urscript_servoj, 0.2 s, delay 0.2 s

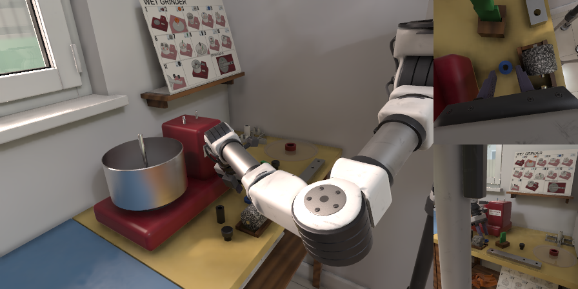R joints -65 70 98 117 89 79 59, 621 -73 42, -16 -41 -90, -93 36 0, 42. Torso joints 645. Base. Camera 447 638 498, 31 -87 -38, -95 -30 -8
servoj([-1.1265, 1.2263, 1.7042, 2.0485, 1.5471, 1.3712, 1.0372])
rq_move(158)
set_torso([0.645])
set_base([0.000, 0.000, 0.0000])

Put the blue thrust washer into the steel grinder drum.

servoj([-1.1184, 1.2120, 1.7293, 2.0440, 1.5730, 1.3538, 1.0307])
